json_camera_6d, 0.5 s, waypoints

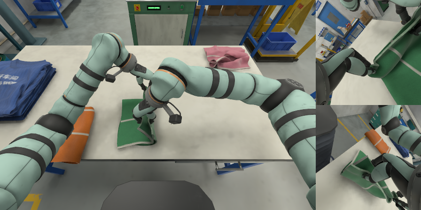R -33 58 444, 18 55 82, -98 10 15, 3, tips 12 32 104, 18 47 105, 4 48 105. L -40 -64 523, 5 57 82, -100 3 3, 1, tips 15 -30 106, 15 -44 106, 4 -43 106. Base. Head 0 46. Camera 1307, 0 -56 -83
{"right": {"position": [-0.033, 0.058, 0.444], "rotation": [0.001, 0.830, -0.558, -0.984, 0.101, 0.149], "gripper": 0.003, "thumb": [0.012, 0.032, 0.104], "index": [0.018, 0.047, 0.105], "middle": [0.004, 0.048, 0.105]}, "left": {"position": [-0.040, -0.064, 0.523], "rotation": [0.004, 0.824, -0.566, -0.999, 0.029, 0.035], "gripper": 0.001, "thumb": [0.015, -0.030, 0.106], "index": [0.015, -0.044, 0.106], "middle": [0.004, -0.043, 0.106]}, "base": [0.000, 0.000, 0.000], "head": [0.000, 0.798]}

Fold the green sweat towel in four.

{"right": {"position": [-0.080, 0.068, 0.452], "rotation": [0.004, 0.827, -0.562, -0.923, 0.219, 0.315], "gripper": 0.000, "thumb": [0.014, 0.046, 0.098], "index": [0.017, 0.038, 0.101], "middle": [0.004, 0.043, 0.103]}, "left": {"position": [-0.085, -0.056, 0.534], "rotation": [-0.222, 0.807, -0.547, -0.939, -0.027, 0.342], "gripper": 0.000, "thumb": [0.015, -0.052, 0.098], "index": [0.017, -0.030, 0.100], "middle": [0.004, -0.036, 0.102]}, "base": [0.000, 0.000, 0.000], "head": [0.000, 0.796]}
